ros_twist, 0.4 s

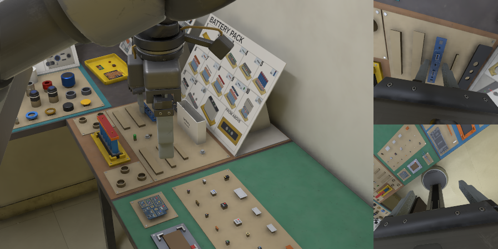R 372 -107 458, 0 0 -100, 0 -100 0, 110. L 352 660 23, 0 -1 -100, 94 35 -1, 33. Base. Camera 350 -723 868, 8 83 -55, 99 -10 -1

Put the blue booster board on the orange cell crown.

right_twist: {linear: {x: 0.000, y: 0.000, z: 0.000}, angular: {x: 0.00, y: 0.00, z: 0.00}}
right_gripper: {position: 0.110}
left_twist: {linear: {x: 0.000, y: 0.000, z: -0.007}, angular: {x: 0.00, y: 0.00, z: 0.00}}
left_gripper: {position: 0.033}
cmd_vel: {linear: {x: 0.000, y: 0.000}, angular: {z: 0.000}}
